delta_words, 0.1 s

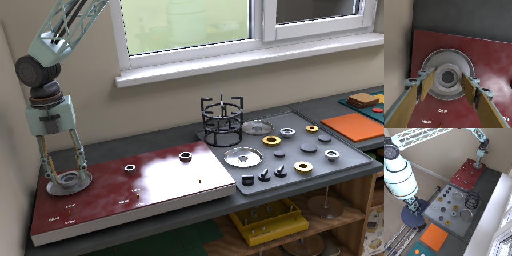R -427 550 882, 0 100 0, 95 0 30, 66. Base. Camera 1409, -3 43 90, 100 7 0

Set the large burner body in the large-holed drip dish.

R left 1 away 1 open 13 B500500500
